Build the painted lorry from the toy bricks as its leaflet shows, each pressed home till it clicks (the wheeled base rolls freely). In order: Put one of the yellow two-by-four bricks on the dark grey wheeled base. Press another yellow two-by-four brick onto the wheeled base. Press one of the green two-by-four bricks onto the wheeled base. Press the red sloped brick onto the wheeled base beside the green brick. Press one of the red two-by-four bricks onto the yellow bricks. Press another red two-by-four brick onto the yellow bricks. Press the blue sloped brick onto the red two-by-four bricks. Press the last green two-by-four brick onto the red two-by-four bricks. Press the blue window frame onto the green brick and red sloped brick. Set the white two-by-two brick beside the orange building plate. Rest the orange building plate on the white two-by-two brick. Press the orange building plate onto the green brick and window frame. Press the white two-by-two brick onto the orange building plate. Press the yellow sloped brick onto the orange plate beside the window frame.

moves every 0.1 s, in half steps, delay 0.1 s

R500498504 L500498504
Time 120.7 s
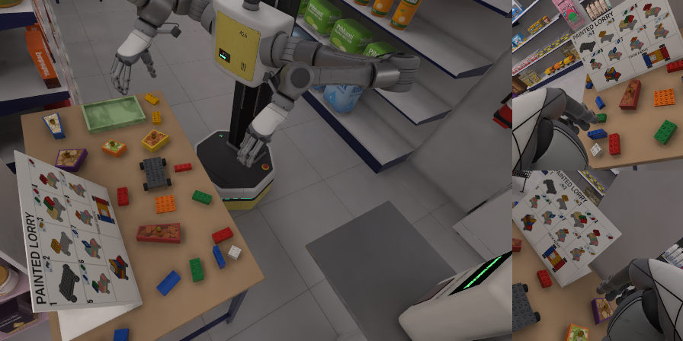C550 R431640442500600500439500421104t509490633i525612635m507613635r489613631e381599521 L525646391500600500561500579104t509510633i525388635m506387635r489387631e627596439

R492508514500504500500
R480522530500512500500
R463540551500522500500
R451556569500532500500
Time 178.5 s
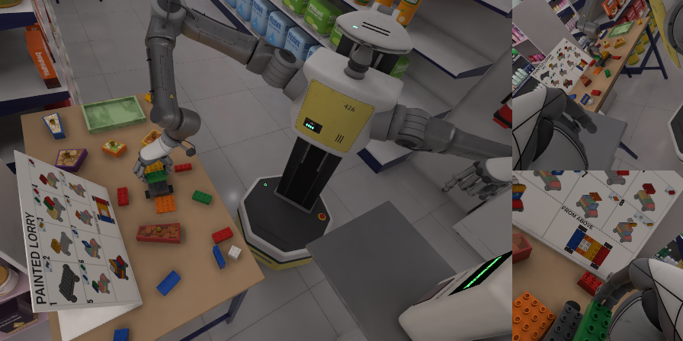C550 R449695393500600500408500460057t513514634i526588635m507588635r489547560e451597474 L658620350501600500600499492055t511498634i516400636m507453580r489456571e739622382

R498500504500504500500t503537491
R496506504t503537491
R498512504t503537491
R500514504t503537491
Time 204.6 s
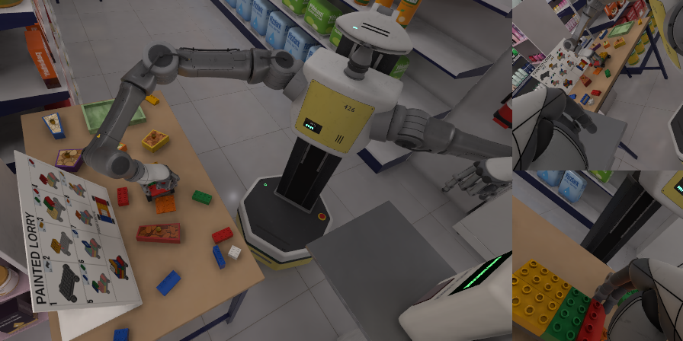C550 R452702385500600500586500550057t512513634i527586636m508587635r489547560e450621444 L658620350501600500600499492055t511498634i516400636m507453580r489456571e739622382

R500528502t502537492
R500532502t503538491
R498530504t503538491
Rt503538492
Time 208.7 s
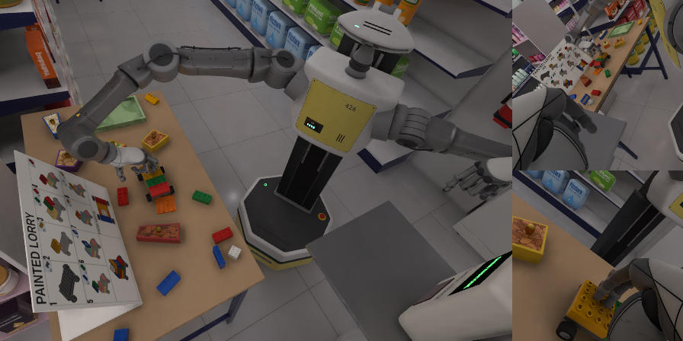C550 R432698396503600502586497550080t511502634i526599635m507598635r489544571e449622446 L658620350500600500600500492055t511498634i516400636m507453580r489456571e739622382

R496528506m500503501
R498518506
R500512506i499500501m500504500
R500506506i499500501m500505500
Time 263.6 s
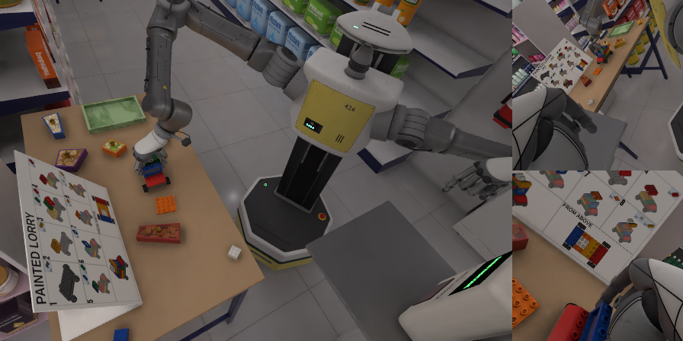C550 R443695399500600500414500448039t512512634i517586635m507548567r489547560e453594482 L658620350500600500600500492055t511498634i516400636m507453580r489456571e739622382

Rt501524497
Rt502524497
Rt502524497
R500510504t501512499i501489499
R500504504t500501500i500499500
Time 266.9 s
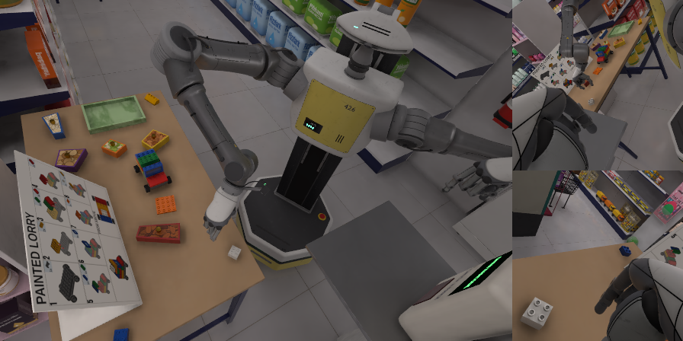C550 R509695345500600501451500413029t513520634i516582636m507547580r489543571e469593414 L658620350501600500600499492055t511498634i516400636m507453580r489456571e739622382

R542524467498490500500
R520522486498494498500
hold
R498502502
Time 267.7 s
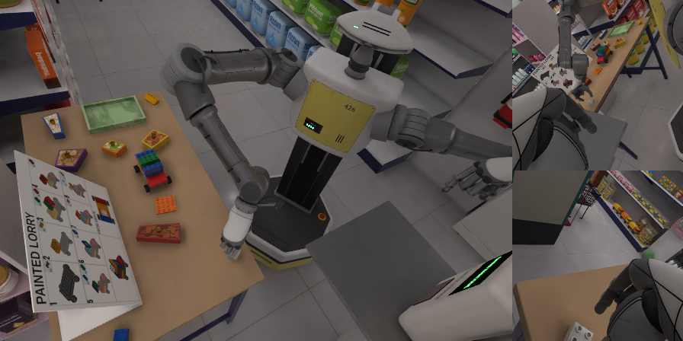C550 R520700336500600500460500408029t513520634i516582636m507547580r489543571e475598404 L658620350501600500600499492055t511498634i516400636m507453580r489456571e739622382

R498498502
R496496502
hold
hold
R502518504
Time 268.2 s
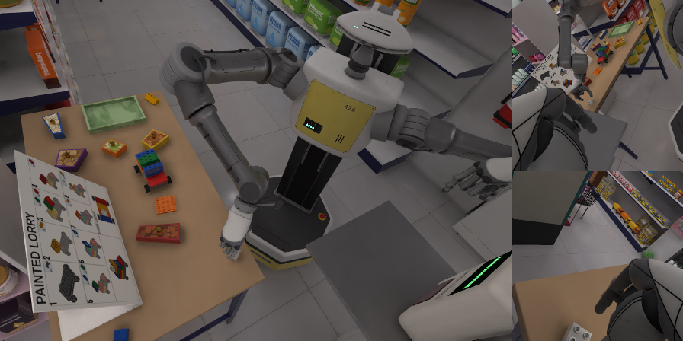C550 R519700336500600500460500408029t513520634i516582636m507547580r489543571e474598404 L658620350501600500600499492055t511498634i516400636m507453580r489456571e739622382

R504534506500500502500
R502540504
R500536502500500500500
R498526504
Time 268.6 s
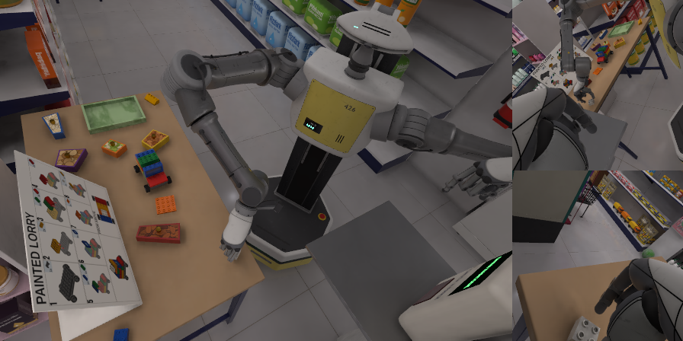C550 R520706336499600500460500408029t513520634i516582636m507547580r489543571e475602402 L658620350501600500600499492055t511498634i516400636m507453580r489456571e739622382

R498512504
hold
R500500502
hold
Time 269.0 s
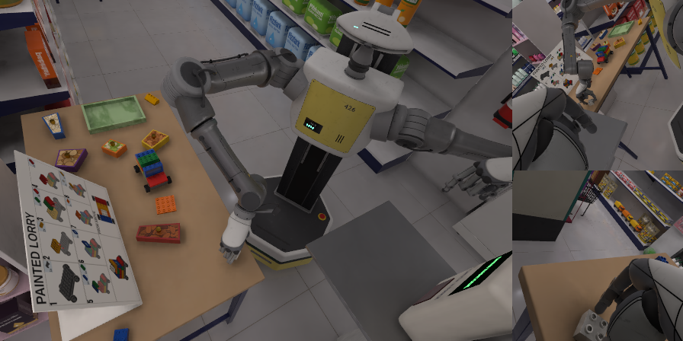C550 R520710336500600500460500408029t513520634i516582636m507547580r489543571e475605401 L658620350501600500600499492055t511498634i516400636m507453580r489456571e739622382

hold
Rt500502500i500498500
Rt501505500i500495500
Ri500495500
Rt501504500i500494500
Rt501504500i500494500
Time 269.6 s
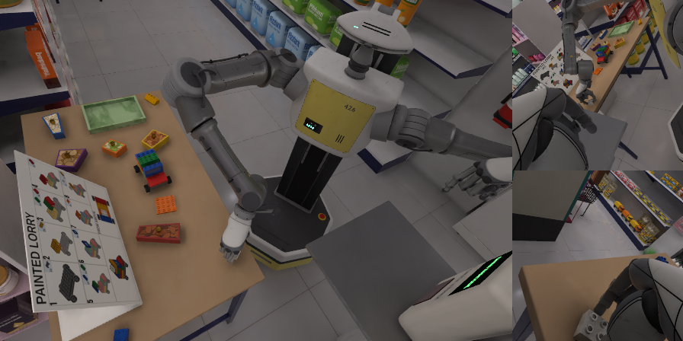C550 R520710336500600500460500408022t514524634i517578636m507547580r489543571e475606401 L658620350501600500600499492055t511498634i516400636m507453580r489456571e739622382

Ri500494500
Rt501504500i500494500
Rt501504500i500494500
Rt500504499i500495498
Rt501511497i502488496m500500497r500500497
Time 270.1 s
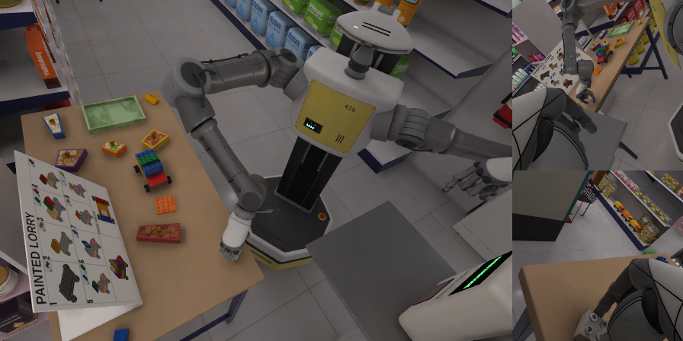C550 R520710336500600500460500408016t515527634i517572636m507547580r489543571e475606401 L658620350501600500600499492055t511498634i516400636m507453580r489456571e739622382

Rt502519495i503482494
Rt502521494i503481494m500500496r500500497
Rt501520495m500500497r500500497
Rt502520495m500500497r500500497
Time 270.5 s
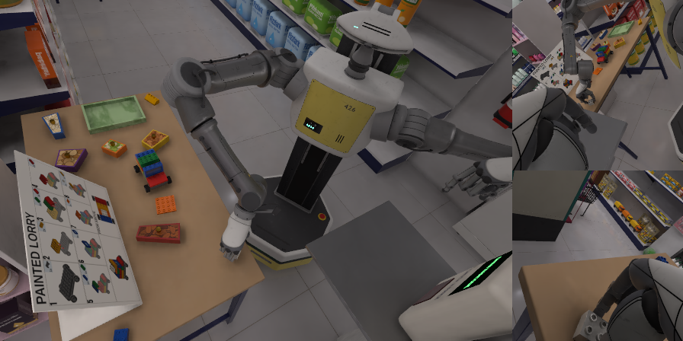C550 R520710336500600500460500408015t515528634i517570635m507547577r489543568e475606401 L658620350501600500600499492055t511498634i516400636m507453580r489456571e739622382

Rt502520495m500500497r500500497
Rt502520495m500500497r500501497
Rt502520495m500500497r500501497
R498496502t502519495m500500497r500501497
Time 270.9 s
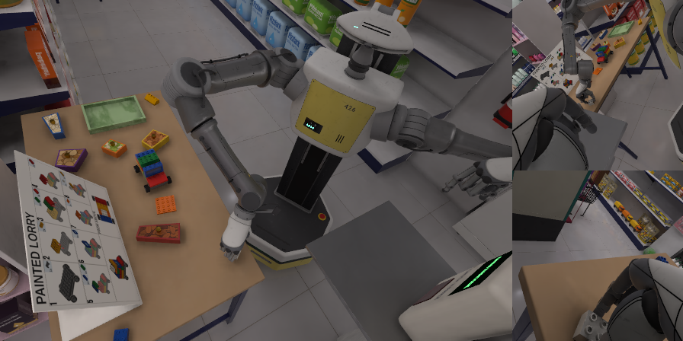C550 R520710336500600500460500408014t515528634i517570635m507547573r489544565e475606401 L658620350501600500600499492055t511498634i516400636m507453580r489456571e739622382

R496480506t502519494m500500497
R490462514t502520494m500500497r500501498
R467462541t502520494m500501498e477462540
R439474569500502500500t502519495m500501498r500501499
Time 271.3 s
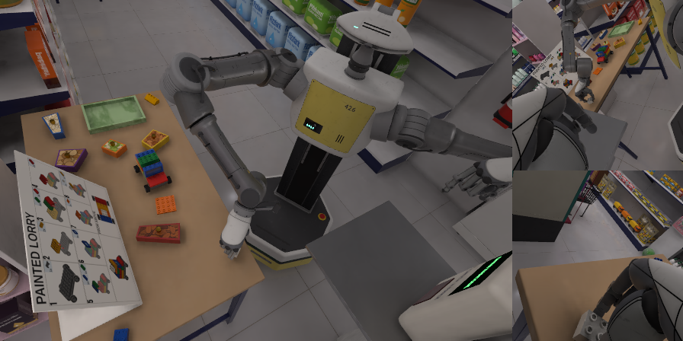C550 R519706338500600500460500408014t515528634i517570635m507547569r489545561e474602403 L658620350500600500600500492055t511498634i516400636m507453580r489456571e739622382

R425488583500504500500t502519495r500501499
R419500585t502519495
R419500583502502500500t502519495
R419494583502504500500t502519495
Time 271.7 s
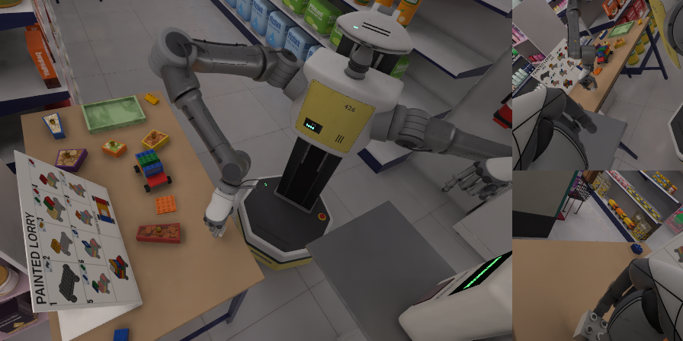C550 R503703354499600499459499409015t515528634i517570635m507548568r489546560e463597421 L658620350500600500600500492055t511498634i516400636m507453580r489456571e739622382

R421490583t502519495e464480607
R421490583500502500500t502519495e472480610
R427494577500502500500t502519495e480488602
R435504567502504500500t502519495
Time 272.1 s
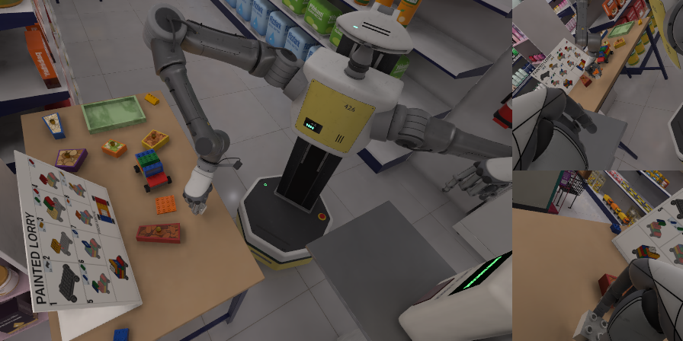C550 R486701372500600499457499410015t515528634i517570635m507548568r489546560e454594446 L658620350500600500600500492055t511498634i516400636m507453580r489456571e739622382

R457514543t502519495
R478520522t502519495
R494514508t502519495
Rt502519495
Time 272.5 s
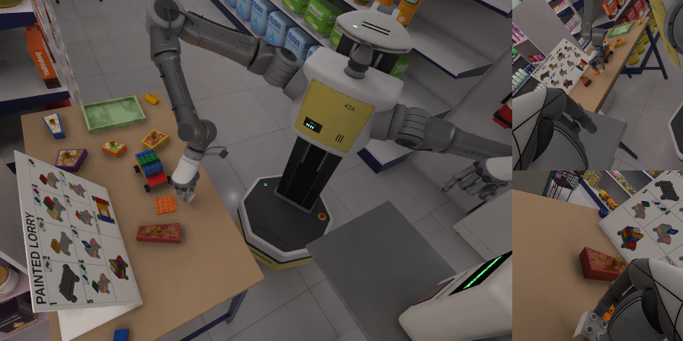C550 R476704382500600500455500410015t515528634i517570635m507548568r489546560e452595458 L658620350501600500600499492055t511498634i516400636m507453580r489456571e739622382

R500498502t502519495
Rt502519495
R500500502t502519495
R500512500t502519495
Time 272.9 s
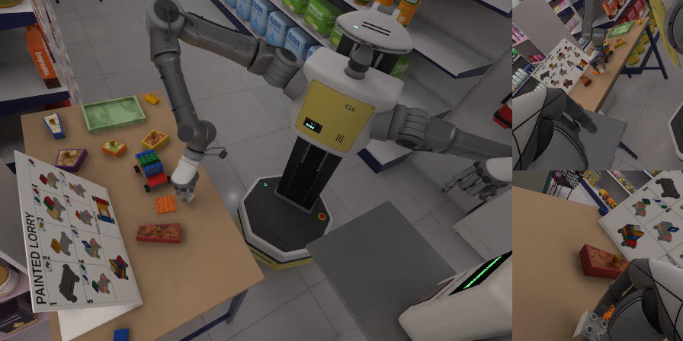C550 R476705382500600500455500411015t515528634i517570635m507548568r489546560e452595458 L658620350501600500600499492055t511498634i516400636m507453580r489456571e739622382

R500520500498500500500t502519494
R500520500t502519494
R500514502t502519495
R500508502t502519495
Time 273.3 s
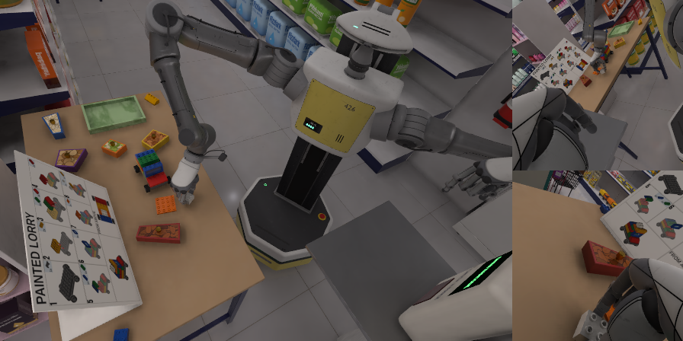C550 R476708382500600500455500411015t515528634i517570635m507548568r489546560e451598457 L658620350501600500600499492055t511498634i516400636m507453580r489456571e739622382

R500504502t502519495
Rt502520495
R500500502t502520495
Rt502520495
Rt502520494
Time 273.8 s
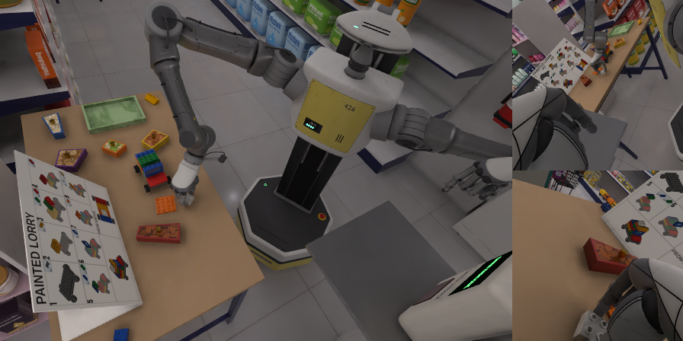C550 R476710382500600500455500411015t515528634i517570635m507548568r489546560e451599456 L658620350501600500600499492055t511498634i516400636m507453580r489456571e739622382

Rt502520494
Rt502520494
Rt502519495
R502498500t502519495
Rt502519495
R500498502t502519494
Rt502519494
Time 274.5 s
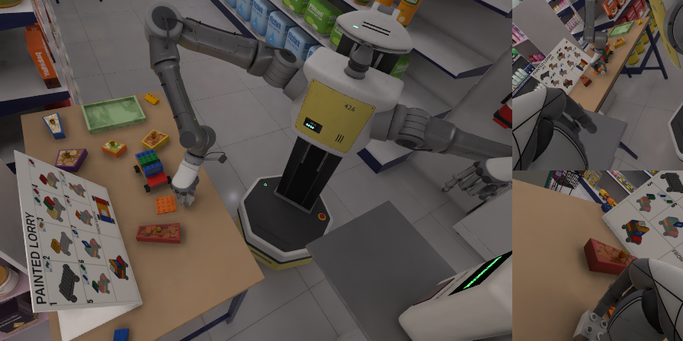C550 R476710382500600500455500411015t515528634i517570635m507548568r489546560e451599456 L658620350501600500600499492055t511498634i516400636m507453580r489456571e739622382

Rt502519494
Rt501510498i501490498
Rt500500501i500499500
Rt500499500i500501500
hold
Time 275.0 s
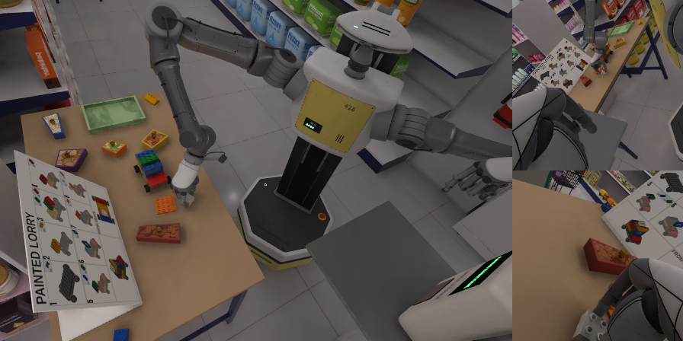C550 R476710382500600500455500411017t515527634i517571636m507548568r489546560e451599456 L658620350501600500600499492055t511498634i516400636m507453580r489456571e739622382

Rt500500499i500501500
Rt500499500
Rt499495500i500505500m500500501r500500501
Rt499492500i500509499m500499506r500498505
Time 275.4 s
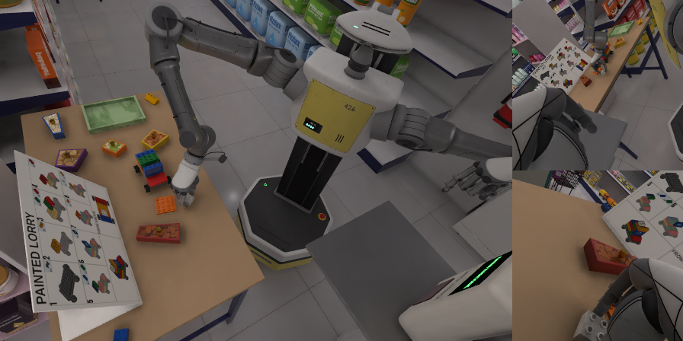C550 R476710382500600500455500411019t514526634i517573636m507548568r489546560e451599456 L658620350501600500600499492055t511498634i516400636m507453580r489456571e739622382

Rt499492500i500511500m500498508r500499506
Ri499507500m500498508r500499506
Rm500500506r500499506
Rm500501504r500499505
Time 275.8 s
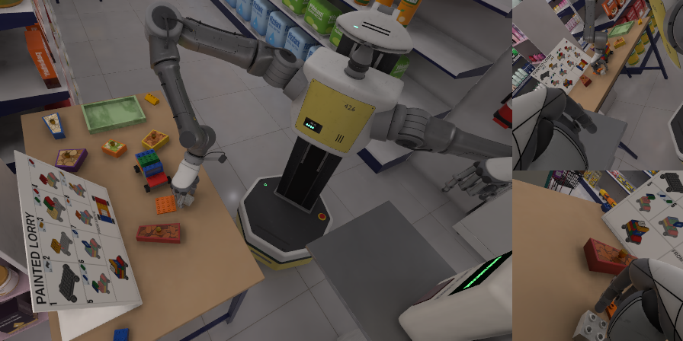C550 R476710382500600500455500411031t513517634i517584636m507546576r489545567e451599456 L658620350501600500600499492055t511498634i516400636m507453580r489456571e739622382

Rm500501503
hold
hold
R500480502
R500460502
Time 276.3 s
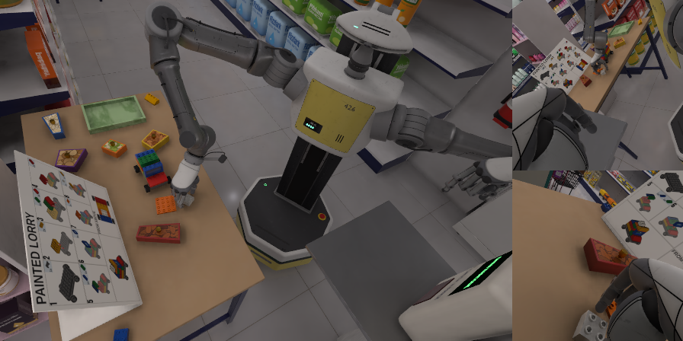C550 R476710382500600500455500411033t513517634i516584635m507547580r489544571e451599456 L658620350501600500600499492055t511498634i516400636m507453580r489456571e739622382

R502450502
R502454502e510466514
R500472502
hold
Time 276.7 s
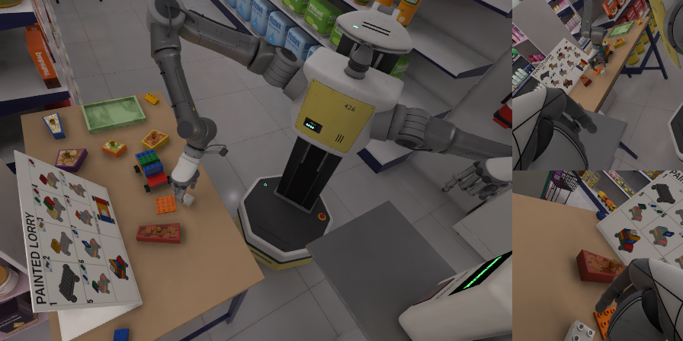C550 R476700382500600499455499411033t513517634i516584635m507547580r489544571e452593460 L658620350501600500600499492055t511498634i516400636m507453580r489456571e739622382

hold
hold
hold
hold
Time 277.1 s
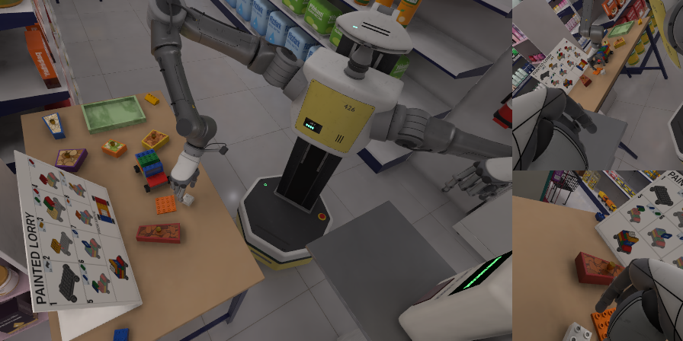C550 R476699382500600500455500411033t513517634i516584635m507547580r489544571e453592461 L658620350501600500600499492055t511498634i516400636m507453580r489456571e739622382

R500498502t500499500i500502500
Rt499494501i500509501
Rt497484501i500518501
Rt496478500i500522500
Rt497480498i500517498
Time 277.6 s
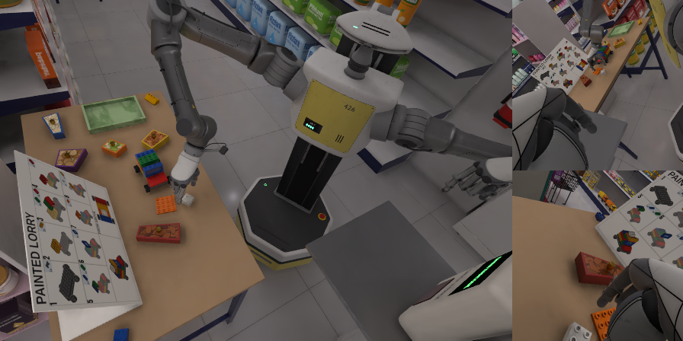C550 R476699382500600500455500411051t511506635i516598637m507547580r489544571e453592461 L658620350501600500600499492055t511498634i516400636m507453580r489456571e739622382

Ri500510498
hold
hold
hold
R476496494500504500500t501506501i500497501
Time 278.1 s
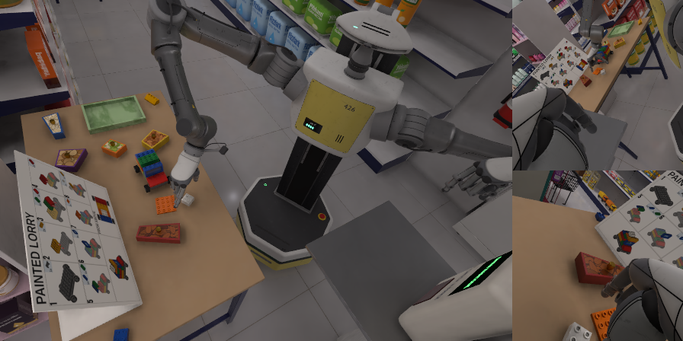C550 R476699382500600500455500411073t509490633i516612634m507547580r489544571e453592461 L658620350501600500600499492055t511498634i516400636m507453580r489456571e739622382

R448494487500510500500t501509501i500493501
R428496479500510500500t502511501i500490501
R422500475500510500500t502511500i500490500
R444512483t502510498i500491500
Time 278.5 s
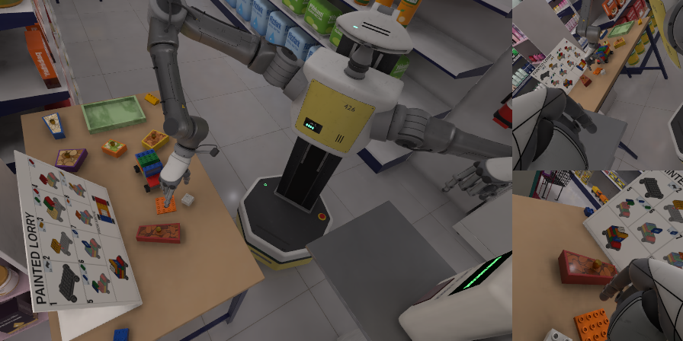C550 R466699379500600500451500413061t510499634i516604636m507547580r489544571e453591461 L658620350501600500600499492055t511498634i516400636m507453580r489456571e739622382

R474522492t502509495i500490497
R492516498t502509492i500490493
Rt502509490i500490490
R500498502t502510493i500491491
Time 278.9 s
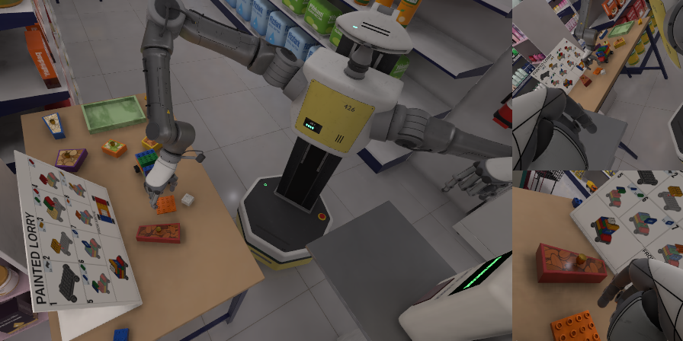C550 R458702376500600500448500414040t513512629i516590632m507547580r489544571e452593459 L658620350501600500600499492055t511498634i516400636m507453580r489456571e739622382

Rt502510496i501491495
Rt500502501i500500501
R500510502t500503501i501494498m500500498r500500499
R500528502498502500500t498493502i500497499m499500500r500500501
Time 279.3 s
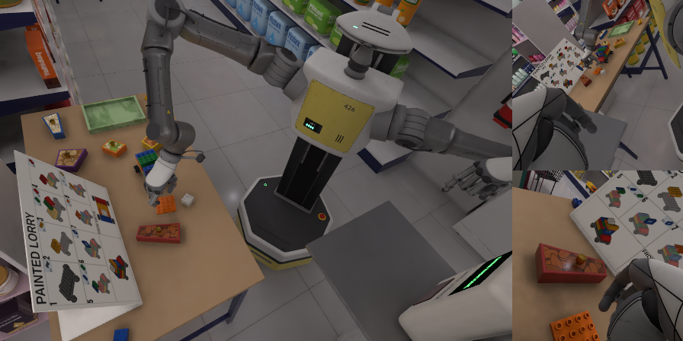C550 R458702376500600500448500414025t515523623i517580624m507547580r489544571e452593459 L658620350501600500600499492055t511498634i516400636m507453580r489456571e739622382

R500526502t500498499i500499499m500500501
R500512502t500500498i500499500m500500501
R500500502500500500500t501503498i500498500
Rt500503499
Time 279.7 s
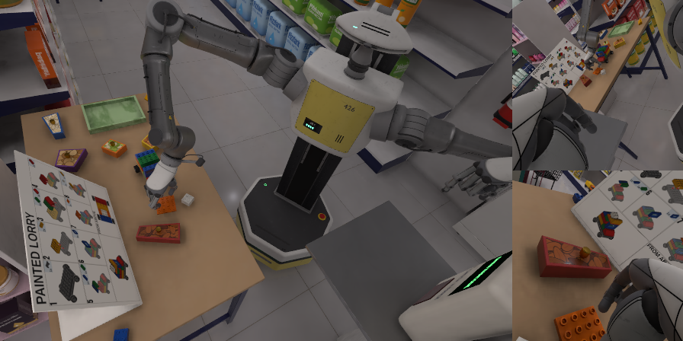C550 R458707376500600499447499415027t515520623i517578624m507547580r489544572e451596458 L658620350501600500600499492055t511498634i516400636m507453580r489456571e739622382

Rt501505500
Rt500508499i501492498m500500498r500500498
R500510502t500501500i500500501m500499500r500499500
R500526502t500502500i500499500m500500501
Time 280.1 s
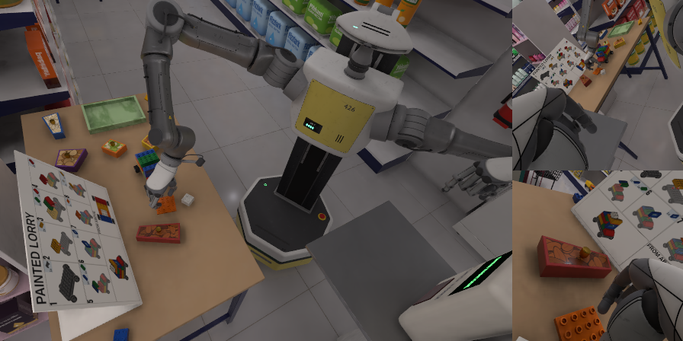C550 R458707376500600500447500415019t516525622i517574623m507547580r489544571e451596458 L658620350501600500600499492055t511498634i516400636m507453580r489456571e739622382

R500528502t500499501i500504501r500500501e498514482
R500518502i500502500
R500508502t500499500
hold
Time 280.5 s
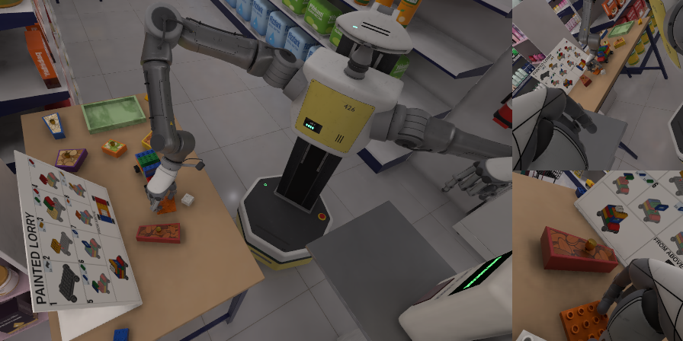C550 R458712376500600500448500415019t516526623i518575623m507547581r489543572e451599455 L658620350501600500600499492055t511498634i516400636m507453580r489456571e739622382

hold
Ri499501501
Rt500501500
Rt501504500i500497501
Rt501505500i501496500
Rt501505500i501495500
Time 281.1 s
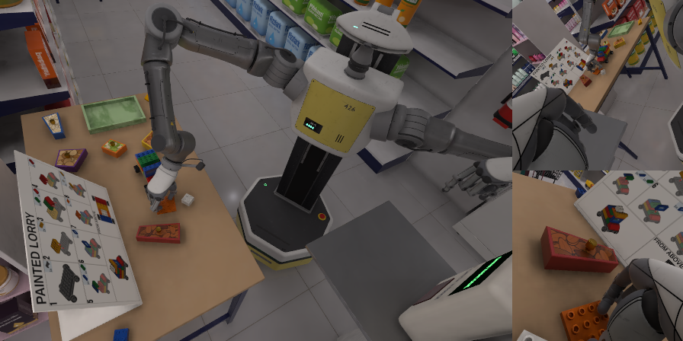C550 R458712376500600499448499415018t516527622i517574623m507547581r489544572e451599455 L658620350501600500600499492055t511498634i516400636m507453580r489456571e739622382

Rt501505500i501495500
Rt500500501i499500500
Rt500503499i500497499m500500499r500500499
Rt500505498i500496498m500500497r500500497
Rt501506498i501495498m500500496
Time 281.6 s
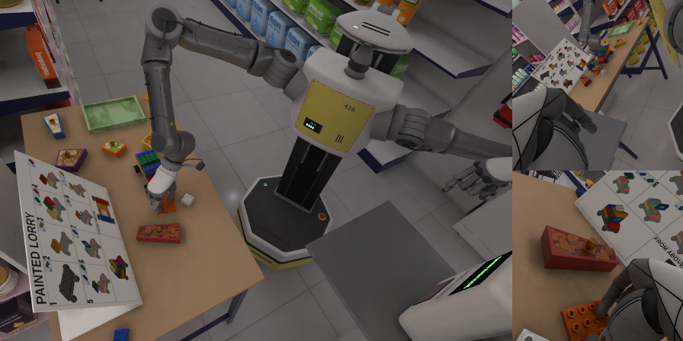C550 R458712376500600500448500415013t516530623i518571624m507547580r489544572e451599455 L658620350501600500600499492055t511498634i516400636m507453580r489456571e739622382

Rr500500497
Rm500500497r500500497
Rt500506499m500500497r500500497
Rt500506499m500500497r500501497
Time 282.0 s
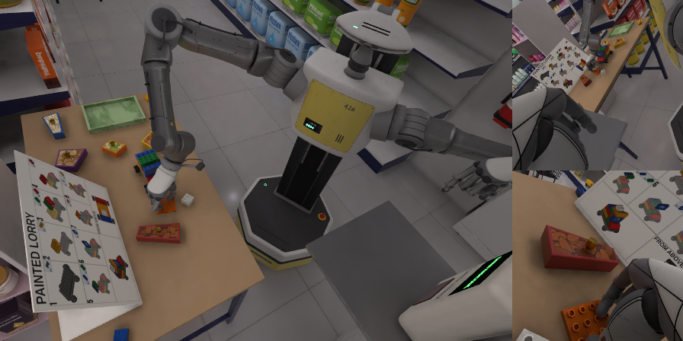C550 R458712376500600500447500415013t516530622i518570623m507547576r489544568e451599455 L658620350501600500600499492055t511498634i516400636m507453580r489456571e739622382

Rt500506499m500500497
R500498502t500506499r500501498
R500494502t500506499
R500488502t500506498
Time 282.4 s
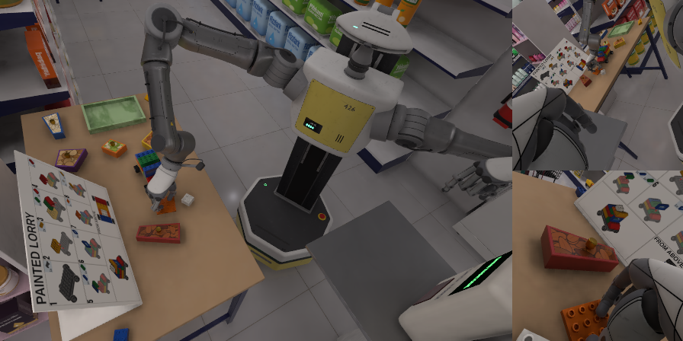C550 R458712376500600500447500415012t516530622i518570623m507547572r489545564e451599455 L658620350501600500600499492055t511498634i516400636m507453580r489456571e739622382

R500482502t500504498i500496499m500501499
R500478502t500504498
R500474502t500504499
R502474502t500504499
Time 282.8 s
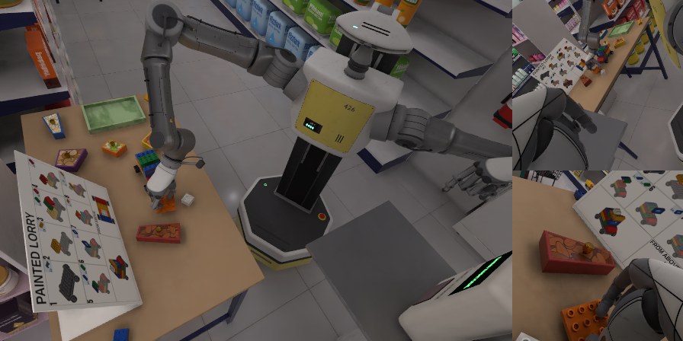C550 R458709376500600499448499415013t516531622i518571624m507548571r489545564e451597456 L658620350501600500600499492055t511498634i516400636m507453580r489456571e739622382

R502474502
R500478502
R500484502
R502490502
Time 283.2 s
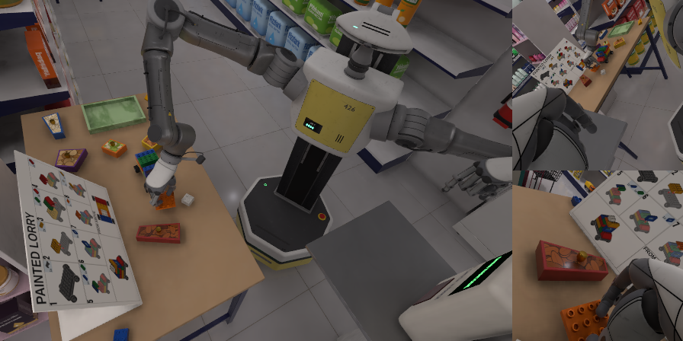C550 R458704376500600500448499415013t516531622i518571624m507548571r489545564e452594459 L658620350501600500600499492055t511498634i516400636m507453580r489456571e739622382

R508494504
R516496506
R524498510
R532500514
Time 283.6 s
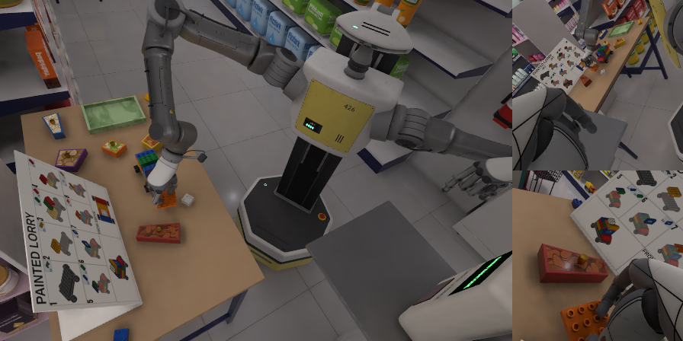C550 R460702376500600500448500415013t516531622i518571624m507548571r489545564e452593460 L658620350501600500600499492055t511498634i516400636m507453580r489456571e739622382

R536500515
R540498513
R540498513
R538500513
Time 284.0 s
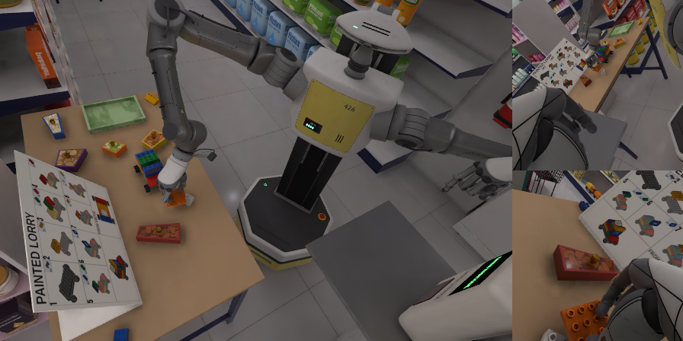C550 R467702379500600499447499415013t516531622i518571624m507548571r489545564e452594460 L658620350501600500600499492055t511498634i516400636m507453580r489456571e739622382

R534500513e502498488
R526500512
R516498508
R508502506
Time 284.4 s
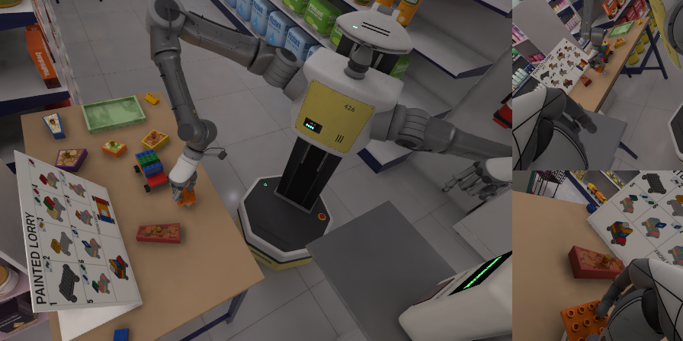C550 R475702381500600499447499415013t516531622i518571624m507548571r489545564e452594458 L658620350501600500600499492055t511498634i516400636m507453580r489456571e739622382

R504506504t500504499
R502512502t500504499
R500516500t499504499
R500514502t499504499
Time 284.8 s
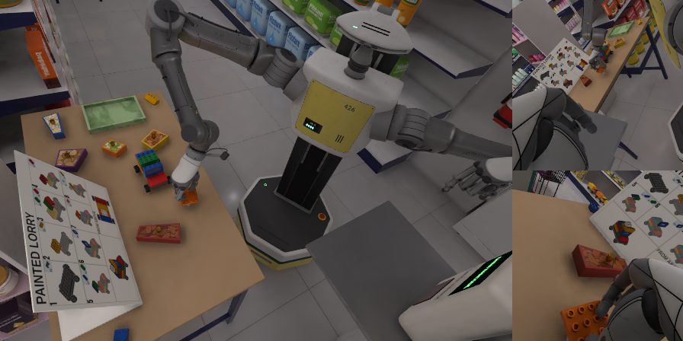C550 R476704382500600500447500415013t516531622i518571624m507548571r489545564e452595457 L658620350501600500600499492055t511498634i516400636m507453580r489456571e739622382

R500510502t499504499
Rt499504499
Rt499504499i501496499
Rt499504499
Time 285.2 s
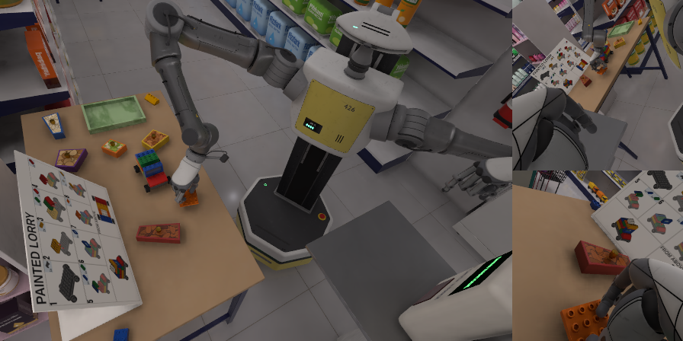C550 R476706382500600500448500415013t516530622i518570623m507548571r489545564e451597456 L658620350501600500600499492055t511498634i516400636m507453580r489456571e739622382

Rt499504499
Rt499505499
Rt500502499i500498499
Rt500499500i499500500
Ri500501500
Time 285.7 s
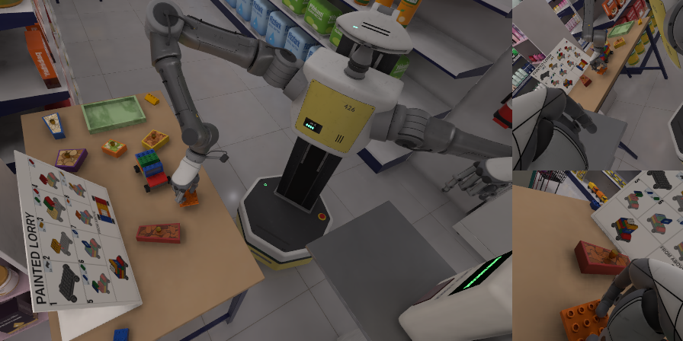C550 R476706382500600500447500415013t516530622i518570623m507548571r489545564e451597456 L658620350501600500600499492055t511498634i516400636m507453580r489456571e739622382

Rt500499500
Rt500498500i500502500
R500500502t500498500i500503500
Rt500498500i500503500
